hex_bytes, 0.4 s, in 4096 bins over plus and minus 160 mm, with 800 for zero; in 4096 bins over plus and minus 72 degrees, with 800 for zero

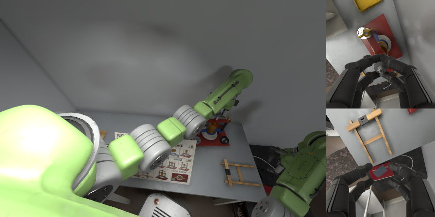R 540 658 176, 0 100 0, 48 0 88, 31, tips 18 -24 147, 18 23 147, -18 23 147, -18 -23 146. L 325 585 441, 0 100 0, 50 0 87, 0, tips 19 5 145, 18 -6 146, -18 -4 145, -18 6 146. Base. Head 28 50. Camera 847, 0 77 64, 100 0 0

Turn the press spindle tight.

800800800800800800C178008008008008008008008008008008008008068007FE804801D1EFFF800800800800800800800800800800800800800800800800800
